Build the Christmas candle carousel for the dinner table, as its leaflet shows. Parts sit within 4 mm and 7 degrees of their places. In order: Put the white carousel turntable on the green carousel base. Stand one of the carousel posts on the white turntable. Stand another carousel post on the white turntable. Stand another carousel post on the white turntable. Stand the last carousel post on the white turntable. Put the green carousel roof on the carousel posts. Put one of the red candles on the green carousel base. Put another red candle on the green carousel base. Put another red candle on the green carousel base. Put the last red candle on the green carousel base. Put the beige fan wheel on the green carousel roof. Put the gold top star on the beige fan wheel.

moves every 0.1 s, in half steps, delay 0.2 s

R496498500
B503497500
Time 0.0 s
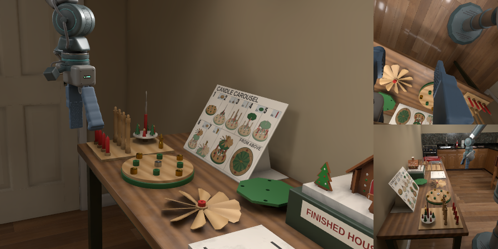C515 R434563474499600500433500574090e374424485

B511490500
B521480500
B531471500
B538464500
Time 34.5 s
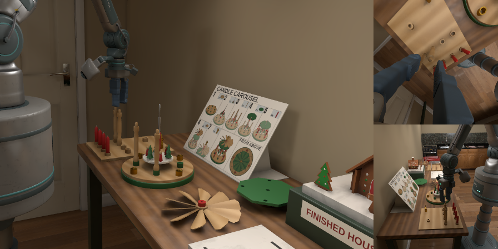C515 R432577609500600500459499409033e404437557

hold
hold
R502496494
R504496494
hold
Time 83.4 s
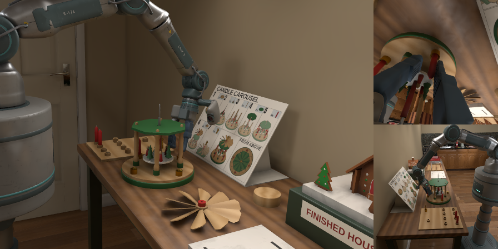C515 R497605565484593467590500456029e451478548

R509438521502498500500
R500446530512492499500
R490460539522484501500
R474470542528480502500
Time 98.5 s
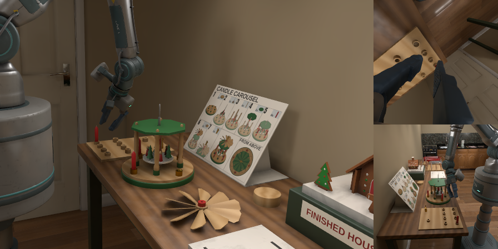C515 R425588582458584534417449522029e431442541

R489502525511464487500
R487502523511464489500
R489504523509466489500
R489504525509466489500
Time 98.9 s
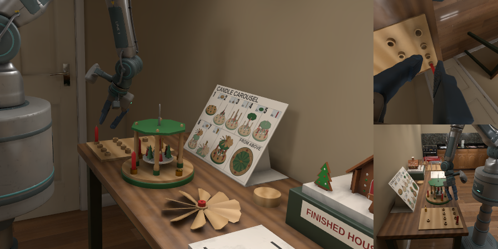C515 R423589588457586529410457495029e428443546

R489504523511466489500
R489502523511464489500
R489502523509464489500
R489502523509464489500
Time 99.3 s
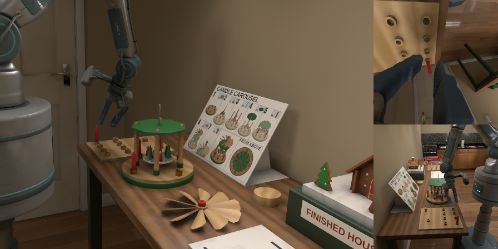C515 R421590593457587525412465469029e425445551

R489504521509466489500
R489504523509466489500
R489502521510464491500
R489502521510464491500
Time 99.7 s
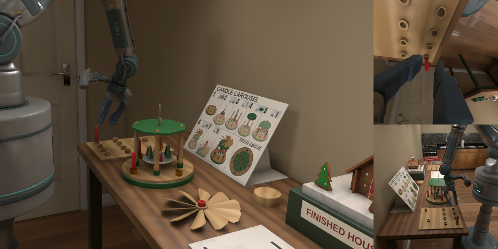C515 R419592598458589519421475444029e422447555

R489504521510464491500
R487504521512464491500
R487504519512464491500
R487504519510466491500
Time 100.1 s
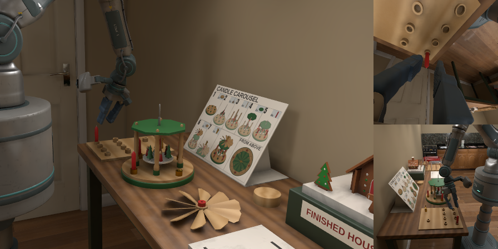C515 R417593604459590514438484423029e419448559

R487504519510464491500
R485508517510464491500
R485512513510464491500
R486514507508466494500
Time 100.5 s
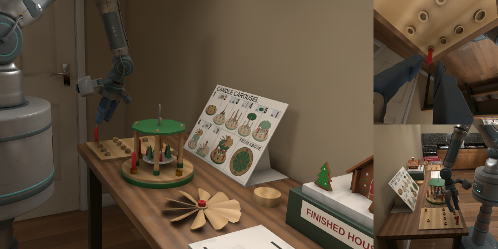C515 R414594608462592510461494408029e416450563

R492508502504480496500
hold
R500498498502500500500
hold
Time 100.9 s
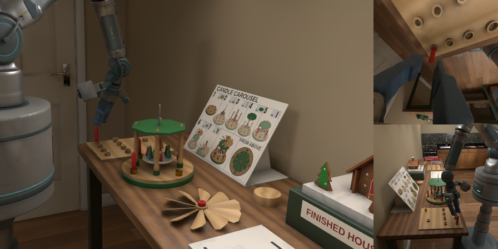C515 R412597610464593507479499402029e413452567

hold
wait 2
R500496494
R502496492
hold
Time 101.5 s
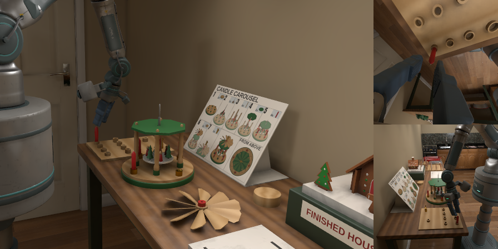C515 R412597610464593507479499402029e413452567

hold
hold
R492518500
R486536503
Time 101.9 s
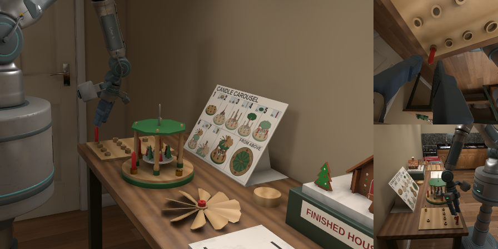C515 R412597609464593507479500402029e414452566

R482546503
R484544503
R486534505
R490520507
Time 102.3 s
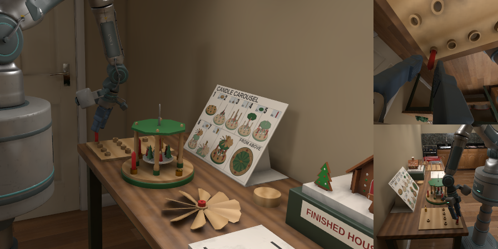C515 R409605611464593507479499402029e414457570

R496508504
hold
hold
R500496496500500502480
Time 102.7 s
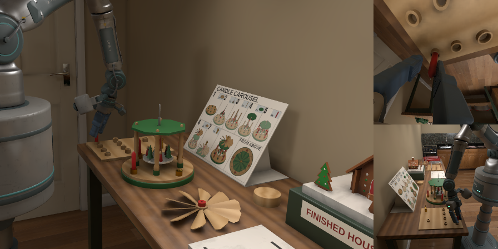C515 R408610612464593507479499402029e413462573

hold
hold
hold
hold
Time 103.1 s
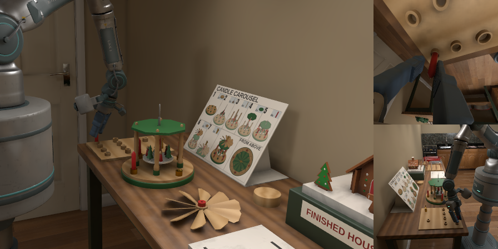C515 R408609612463593507479499402015e414462573

hold
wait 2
R500466498
R502436498
R514422493500502502500
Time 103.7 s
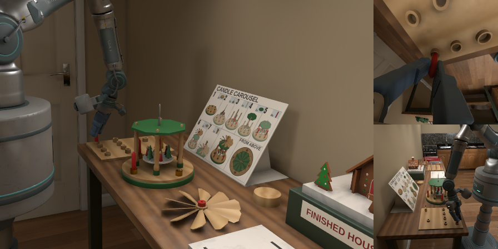C515 R408609612463593507479499402013e414462573

R529428488500502508500
R553430483501504512500
R573430476501506514500
R584432471503508514500
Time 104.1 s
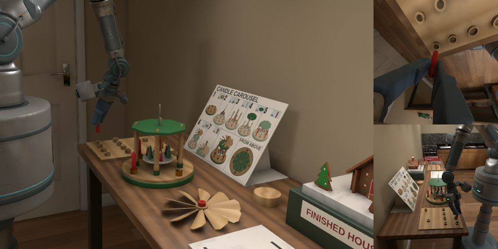C515 R411595611461592508478499403013e413452566

R588436467503508516500
R588442463501508514500
R590448461499510514500
R590454459499510514500
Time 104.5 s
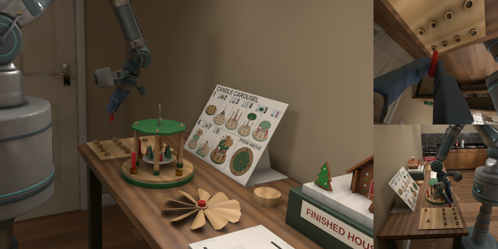C515 R428581606452587512473498404013e423447555

R590458457501510512500
R591460454501508510500
R591462452498508508500
R591466448498508506500
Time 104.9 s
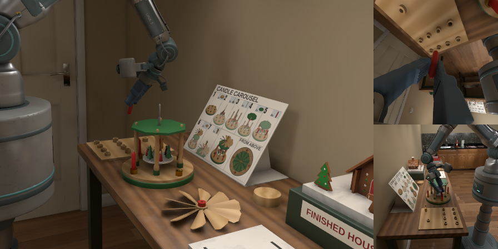C515 R448571597444582516466495406013e434448545

R589470447498510506500
R589474443498510504500
R589476441498508502500
R586482437498508498500
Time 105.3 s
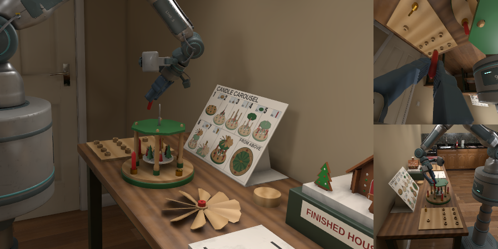C515 R468564586441578519460492409013e443451536

R586486435496508496500
R582490431496508494500
R580494429496506492500
R576500423495506490500
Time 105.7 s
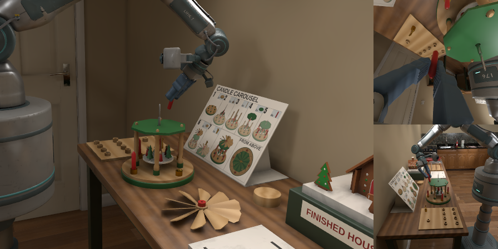C515 R487560573442579521455491411013e451456527

R571506420495506490500
R563516412497506488500
R551526409497506486500
R529538412495506484500
